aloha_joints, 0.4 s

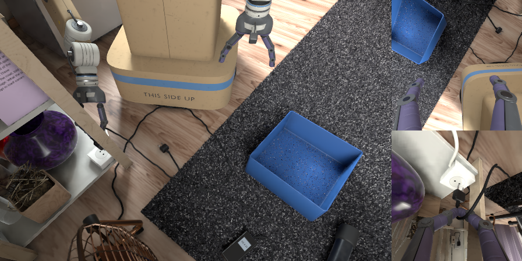R joints 38 18 -56 76 13 -40 -49, 535 -163 183, 67 11 -74, -16 99 0, 0, tips 0 -3 143, 0 6 146. L joints 106 44 -113 135 -73 -24 -91, 304 274 325, 0 0 -100, 0 -100 0, 126, tips 0 74 146, 0 -74 147. Torso joints 28. Camera 902 217 792, -57 -10 -82, -15 99 -1
[1.842, 0.770, -1.980, 2.363, -1.269, -0.426, -1.592, 1.00, 0.000, 0.074, 0.146, 0.000, -0.074, 0.147, 0.666, 0.322, -0.980, 1.332, 0.226, -0.698, -0.856, 0.00, 0.000, -0.003, 0.143, 0.000, 0.006, 0.146, 0.028]

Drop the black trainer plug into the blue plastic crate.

[1.812, 0.853, -1.933, 2.228, -1.166, -0.323, -1.674, 0.76, 0.000, 0.057, 0.146, 0.000, -0.053, 0.147, 0.618, 0.396, -0.983, 1.448, 0.202, -0.692, -0.859, 0.00, 0.000, 0.025, 0.122, 0.000, -0.038, 0.107, 0.028]
